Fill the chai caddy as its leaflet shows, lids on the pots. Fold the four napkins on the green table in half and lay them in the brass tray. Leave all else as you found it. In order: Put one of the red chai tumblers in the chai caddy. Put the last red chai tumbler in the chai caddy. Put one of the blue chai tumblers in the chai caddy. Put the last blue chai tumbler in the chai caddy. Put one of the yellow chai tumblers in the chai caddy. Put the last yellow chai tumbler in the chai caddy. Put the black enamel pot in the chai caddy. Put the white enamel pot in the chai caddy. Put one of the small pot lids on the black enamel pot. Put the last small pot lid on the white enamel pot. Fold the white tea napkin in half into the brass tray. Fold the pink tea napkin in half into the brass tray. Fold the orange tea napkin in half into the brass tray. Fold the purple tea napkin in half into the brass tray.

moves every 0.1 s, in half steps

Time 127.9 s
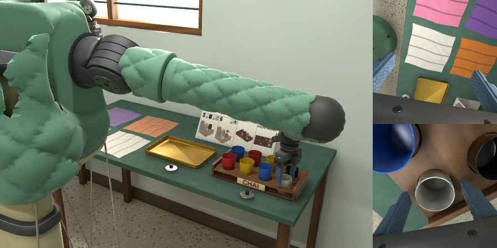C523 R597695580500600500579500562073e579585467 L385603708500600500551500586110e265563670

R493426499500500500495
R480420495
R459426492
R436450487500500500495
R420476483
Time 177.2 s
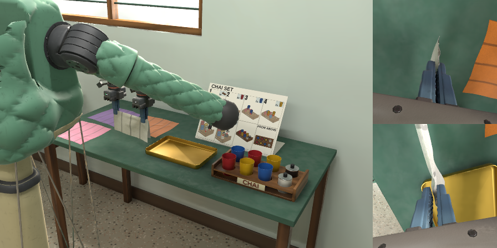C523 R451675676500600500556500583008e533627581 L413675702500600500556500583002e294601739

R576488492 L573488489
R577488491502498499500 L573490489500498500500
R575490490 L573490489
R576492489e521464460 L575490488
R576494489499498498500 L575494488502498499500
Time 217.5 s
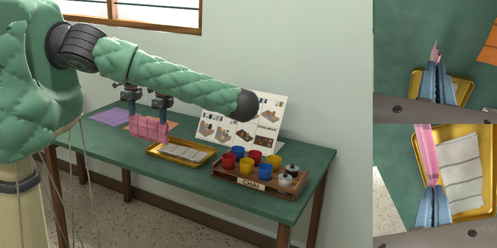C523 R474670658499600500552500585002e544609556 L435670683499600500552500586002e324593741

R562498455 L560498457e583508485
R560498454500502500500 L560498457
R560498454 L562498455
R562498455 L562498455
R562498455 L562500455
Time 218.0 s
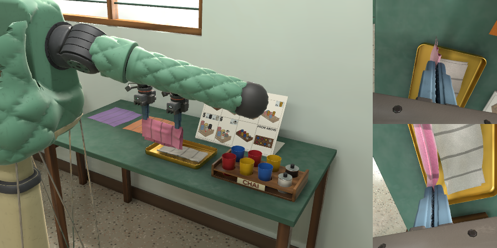C523 R491670646499600500553500585002e546597536 L453670671500600500552500586002e344596737

R562500453 L560500454
R559504455 L557506456500502500500
R546522464 L547522466
R531540475 L531540478e543526474
R513542488 L512542489e524520482
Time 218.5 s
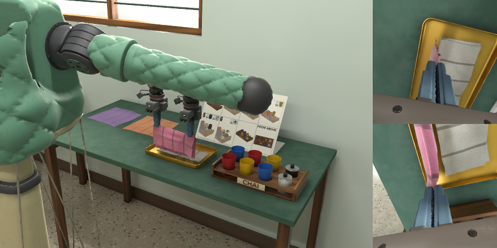C523 R504677637499600500553500585002e546589523 L465677662499600500552501585002e360601730

R503530498 L500532497e512518489
R497514500e501506512 L497516500
hold
L498496497502500499500
L498496497
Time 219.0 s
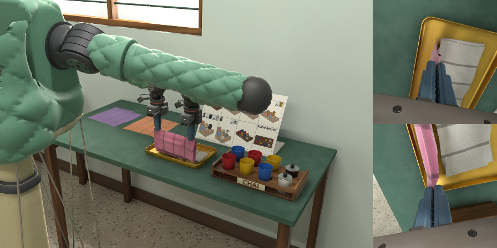C523 R504680637499600500553500585002e546589523 L466680662500600500552500585002e361603729

R497498500 L497496500
hold
hold
R495496504 L494496502
L494496502
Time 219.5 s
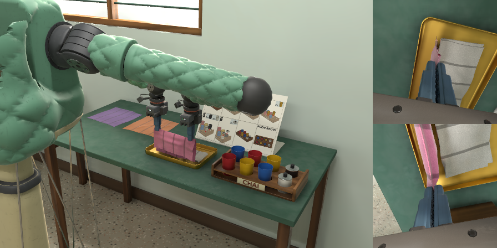C523 R504680638499600500553500585002e546590524 L465680663500600500552500585002e360602729

R496496501
hold
hold
hold
hold
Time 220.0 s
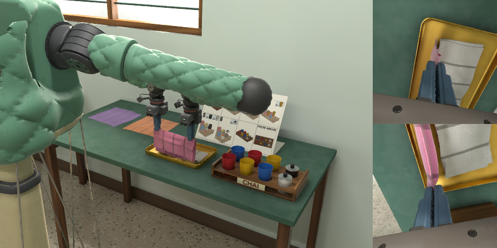C523 R504680638499600500553500585002e546590524 L465680663500600500552500585002e360602729

hold
R500500503 L496502501
R503504508 L500506503
R507510513 L503512508
R508514514 L507514513
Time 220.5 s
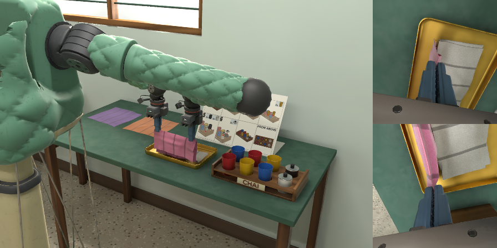C523 R505682640499600500553500585002e546591525 L466682664500600500553500585002e360603729

R509514516496500501500 L510514517497500502500
R511512519492500503500 L511512519491500504500
R511510522491498504500 L511512522489500505500
R510510520491500504500 L510510520491500504500
R511510519489500505500 L510510517492500506500
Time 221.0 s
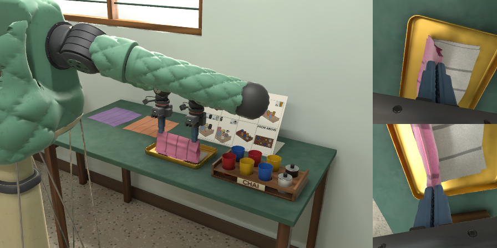C523 R508686645496600493553508585002e546596532 L469686669495600492552509585002e360606728

R510510517490500507500 L510512517490500507500
R510510517490500507500 L509512519487500507500
R509512519487500507500 L509512519487500507500
R509514519487500507500 L509514519487500507500
R507514517487500507500 L509516519487500507500
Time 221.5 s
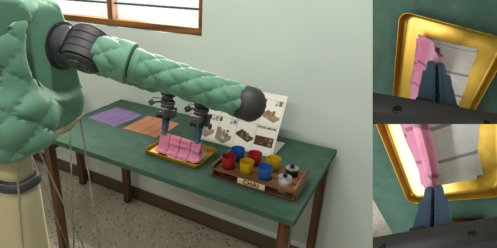C523 R512690650489598482551521583002e546602541 L473691675488598481551522583002e361610726

R509514516487500507500 L507516517490500507500
R509516516487500507500 L507514517490500507500
R509516516487500507500 L508516514489500508500
R506516515487500507500 L508518514487500507500
R508516514487500507500 L508518514487500507500
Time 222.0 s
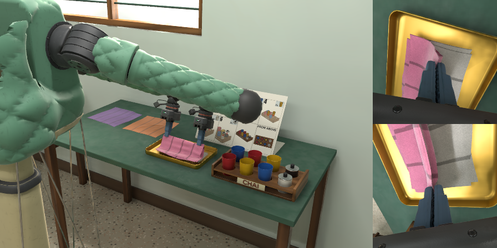C523 R515696655482594471550534580002e545607550 L475696679482594471549535580002e364615722

R508518514490500507500 L506516515489500508500
R508518514490500507500 L506516515490500507500
R508518514487500507500 L507518513489500505500
R507518513487500507500 L507520513489500505500e531516475
R505520514489500505500e491520549 L505520514490500507500e534514473
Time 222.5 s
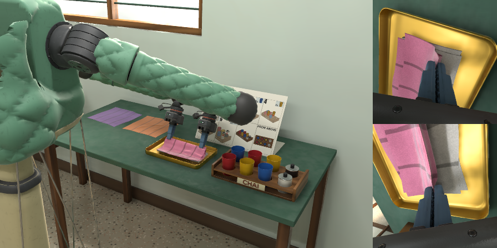C523 R517701659476589461547546576002e543612559 L478702683476589461547546576002e368619718

R505520511492500503500 L505520514492500506500e533514474
R505518511494500502500 L504518509
R503514508 L502514506498500501500
R501508504 L501508504
R498502501500498500500 L500504503
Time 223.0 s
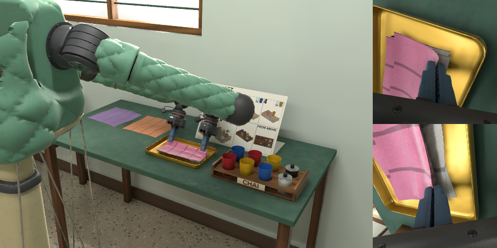C523 R518706661474587458546549574002e541615565 L479706686473587458545550574002e372621715

hold
R498496501500500500500
hold
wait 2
R498496497
R499494496 L498496497
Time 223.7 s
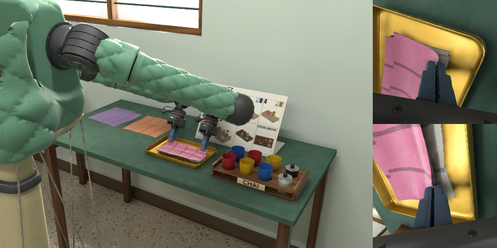C523 R519706661474587458546550574002e541615565 L479706686474587458546550574002e372621715

hold
hold
hold
R497498500500500500518 L497496500500500500518
L497494500
R499494498 L497492500
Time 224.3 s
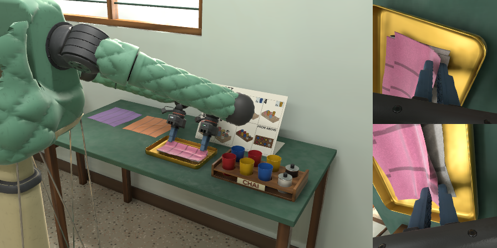C523 R519706661474587458545550574020e541615565 L479706685473587458546550574019e372621715

L499490498
R497492500
L496494498
hold
hold
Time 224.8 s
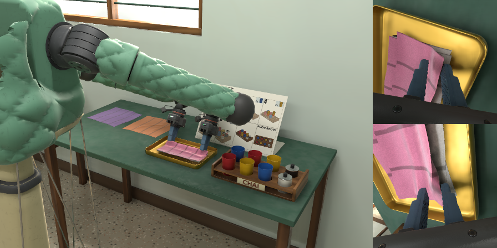C523 R519705661474587458545550574020e541615565 L479705685473587458546550574020e372621715

hold
R500496503 L502496503
R503494508 L504496509499498498500
R508492514 L508494514
R510488517502502499506 L509490519502500499506
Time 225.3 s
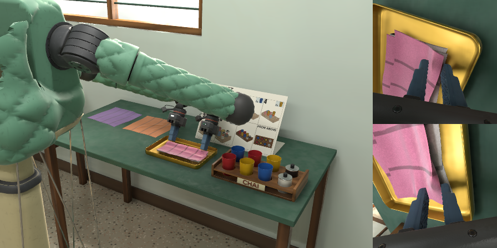C523 R520705663474587458545550574020e541615566 L481705687474587457545550574020e372621715

R508480514508502497500 L508480514508500494500
R503472508514500492500 L504472509514500492500
R500466503516500488500 L499468506517500490500
R500466503516500488500 L500466503516500488500
R501468502516500488500 L498468504515500489500e501474512
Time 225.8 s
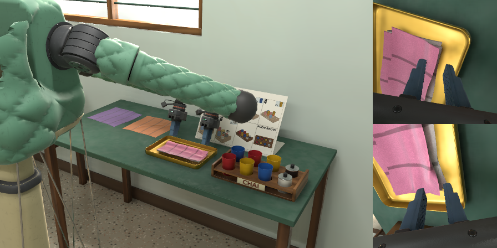C523 R522698665480593468549538579026e543611561 L482699690481593468548538579026e370615719

R501468504516500491500 L500468503516500491500
R501468504514500492500 L502468503516500491500
R500470503514500492500 L501470502513500491500
R498476501511500492500 L500476503511500492500
R500482500508500494500 L497482502508500494500
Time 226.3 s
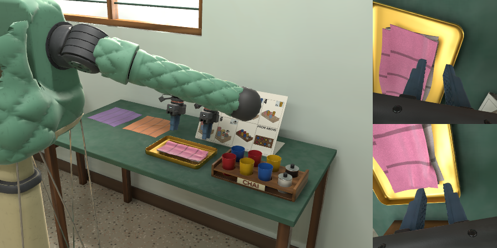C523 R522691666488597481552523583026e545607555 L483691691489597480551523583026e367608724

hold
R497494500
hold
hold
R485496511503500498510 L486494508503500500510
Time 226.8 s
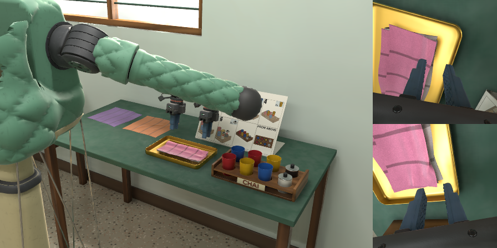C523 R522690667488598482552521583026e545606554 L483691691489598481551521583026e367607724

R469494522504500495500 L470490520506500498500
R451490538507498493500 L450488536509500496500
R438490550510498493500e492520550 L438490550510500493500e447484529
R430490560513500493500e489524560 L430492560511500492500
R428492567513500493500e485528565 L429492566513500493500
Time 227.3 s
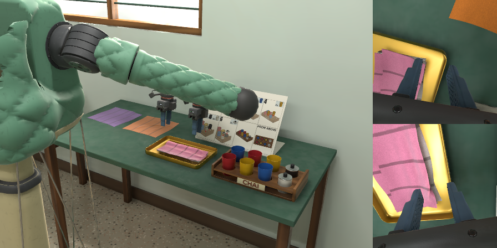C523 R509689678494599489552512585036e543610563 L470689702494599490552512585036e353603732

R432496569513500493500 L431496568513500493500
R436498569511500492500 L434496570513500493500
R436502571511500492500 L434502573511500495500
R437502573511500495500 L438502575508500494500e440492516
R441506575 L440506573e447496512
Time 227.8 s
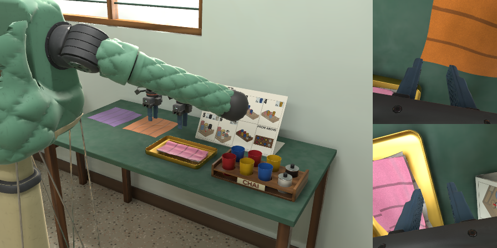C523 R492690697500600499552501585036e538618580 L453689721500600500552500585036e333599739

R440508578 L440506578e450496509
R444510580 L443510578
R449512579 L449514579
R452516580 L453516578
R456516579 L454516580
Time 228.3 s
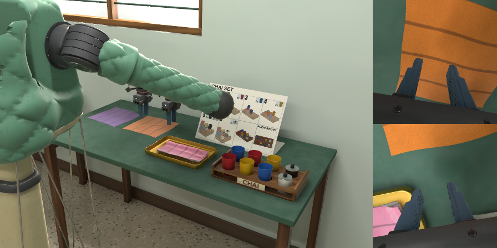C523 R478694718500600500552500585036e527625602 L439693742500600500552500585036e318598741

R458516578 L458518578e483504500
R463516571 L461518573
R470512557 L471510556
R480508537 L477508536
R489502515 L489502518
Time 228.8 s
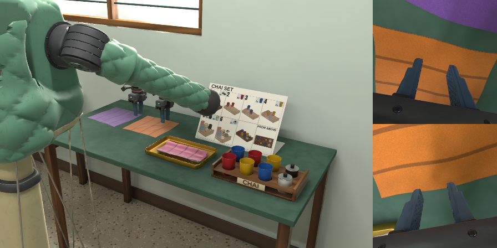C523 R470698736500600500552500585036e517628618 L430698759500600500552500585036e312598741

R497498502
hold
hold
R499498498
hold
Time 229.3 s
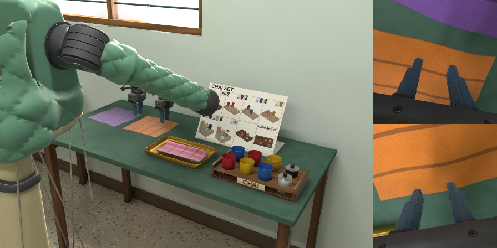C523 R469699736500600500552500585036e516628619 L430698760500600500552500585036e312598741

R499498498 L500498497
hold
hold
hold
R499502498e492498516 L499500498
R499508498 L499506498
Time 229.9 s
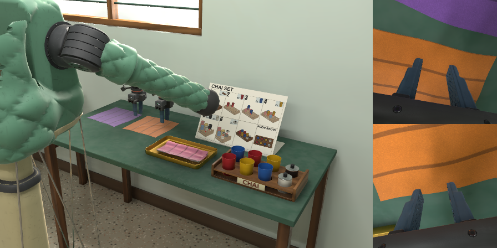C523 R469699736500600500552500585036e517628619 L430698760500600500552500585036e312599741

R499512498 L499514498
R499516498 L499518498
R499520498 L499520498
R500522497 L499522498
R499522496499498498500 L499524498
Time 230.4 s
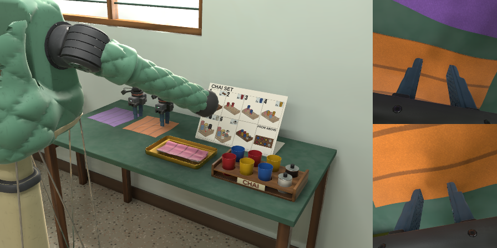C523 R469705736500600500552500585036e516630619 L430704760500600500552500585036e313602740

R499522498 L499524498
R497520500500500500500 L499522498
R499518498 L499518498e523514494
R499514498 L499514498
R499510498 L499508498
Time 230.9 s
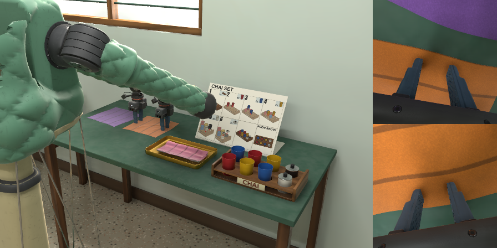C523 R470711736500600500552500586036e514632619 L430710760500600500552500585036e315604739

L498504497
hold
hold
R498502497500500500490 L499500498500498500490
R498502497500500500490 L499500498500498500490
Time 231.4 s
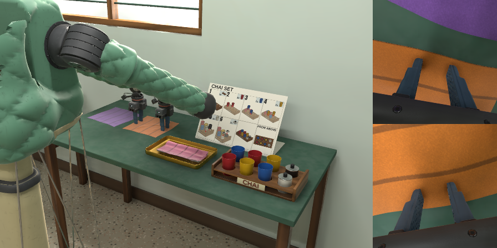C523 R470711736500600500552500586036e514632619 L430711760500600500552500586036e315605739

R498502497500500500490 L499500498500500500490
hold
hold
hold
R499502498500500500492 L499500498500500500491
hold
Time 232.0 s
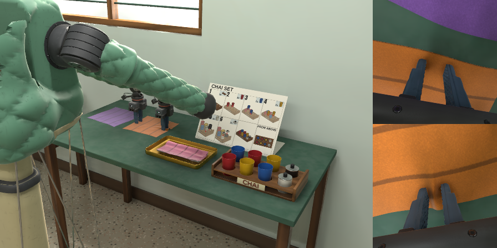C523 R469711736500600500552500586020e514632620 L430711760500600500552500586027e315605739

hold
hold
R498502497500500500490 L498500497500500500491
R498502497500500500490 L498500497500500500491
R498502497500500500495 L498500497500500500495
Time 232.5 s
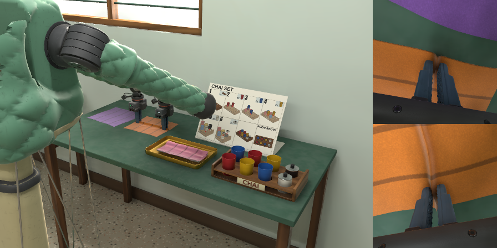C523 R469711736500600500552500585010e514632619 L430711760500600500552500586009e315605739

R498502497500500500495
hold
hold
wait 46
R499496498 L496492498
R499486498 L498482497
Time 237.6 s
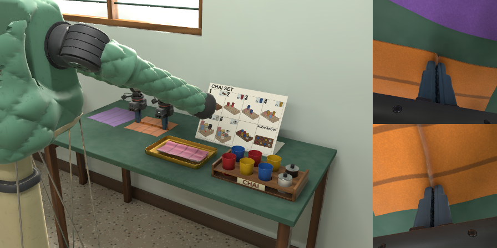C523 R469711736500600500552500585002e514632619 L430710760500600500552500586002e315605739

R499470498 L499468498
R499456498 L499456498
R499450498 L499448498
R499448498 L499448498
R499450498 L499450498e506480505
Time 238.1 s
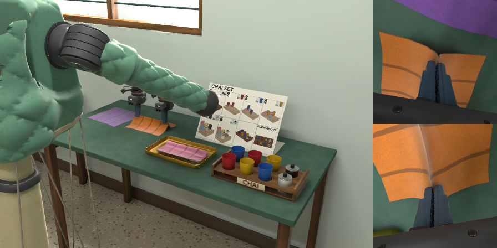C523 R469701736500600500552500585002e516629619 L430700760500600500552500586002e312600740

R499450498 L499450498
R499450498 L499450498
R500450500 L499450496
R499450498e502480516 L499448498
R498450497e502480516 L499450498
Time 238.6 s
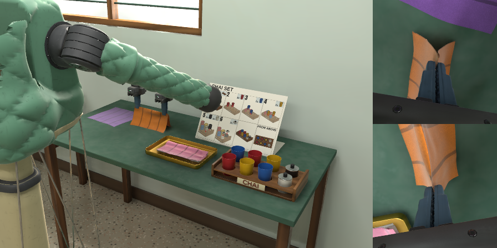C523 R469688736500600500552500585002e519624620 L430687760500600500552500586002e310593742

R499450498e501482514 L499452498
R499454498 L499456498
R499466498 L499466498
R499474498 L499474498
L499486498
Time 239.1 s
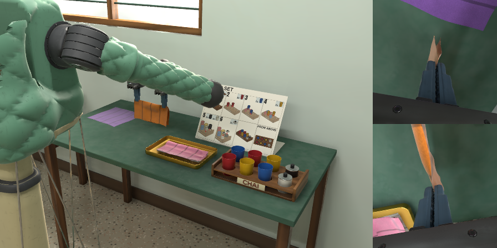C523 R469678736500600500552500586002e521620620 L430678760500600500552500586002e308589743

hold
hold
hold
hold
hold
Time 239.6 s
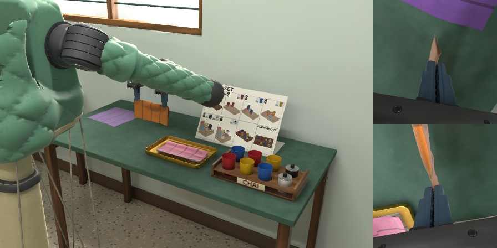C523 R469678736500600500552500585002e521619620 L430677760500600500552500586002e308588743

R502492486 L502494486
R506488471 L506492471
R512486452501500502500 L511488450e519504499
R513486439 L513486436500502500500e522502499
R516484427 L515482429e524502500
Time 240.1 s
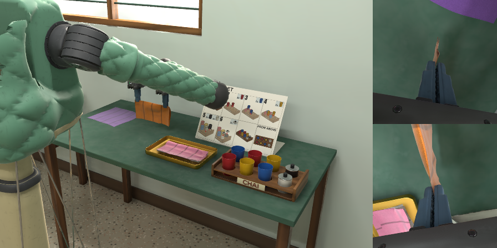C523 R472675727500600500552500585002e526619612 L432676751500600500552500585002e309588743

R516484424 L516482427e526504498
R518484425 L518484425e530506498
R520484429 L520486429e530506498
R524486428 L524486428
R529486432 L528486430
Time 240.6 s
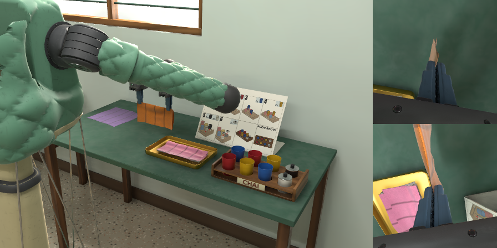C523 R477672708500600501552500585002e535616595 L438672732500600500552500585002e315587743

R537488431 L536488430
R539490435 L539490435
R544492438 L544492441e560510491
R548494443 L548494443e566508489
R552496450 L553496447e571512486
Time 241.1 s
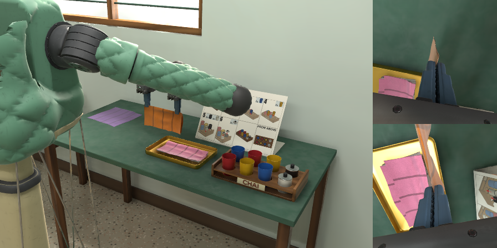C523 R489670691500600500552500586002e542611575 L450670715500600500552500585002e329589742

R556498452 L555498450e571514483
R559498452 L559498452e575514480
R559498452 L558498453e574512479
R559498452 L558498453
R559498452 L559498452
